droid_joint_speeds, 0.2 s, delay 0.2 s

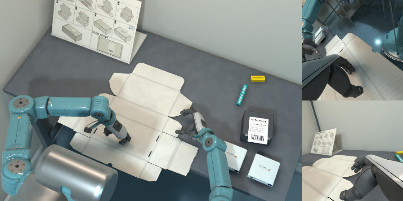R joints 74 28 -74 63 113 -29 5, 664 -53 853, -11 75 -65, 97 22 9, 70, tips 15 4 124, 21 89 125, 4 89 125. L joints 80 43 -79 107 77 -72 -22, 478 155 827, 3 31 -95, -15 94 31, 49, tips 15 -15 124, 21 -78 125, 4 -79 125. Torso joints 231. Base. Camera -143 -414 2454, 44 28 -85, 51 -86 -1

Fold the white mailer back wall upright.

[-0.02, -0.16, 0.14, -0.42, 0.29, -0.36, 0.23, 0.27, 0.000, 0.000, 0.000, 0.000, 0.000, 0.000, 0.000, 0.000, 0.000, -0.17, 0.15, -0.10, 0.51, -0.94, 0.12, 0.44, 0.48, 0.000, 0.000, 0.000, 0.000, 0.000, 0.000, 0.000, 0.000, 0.000, 0.000, 0.000, 0.000, 0.00]
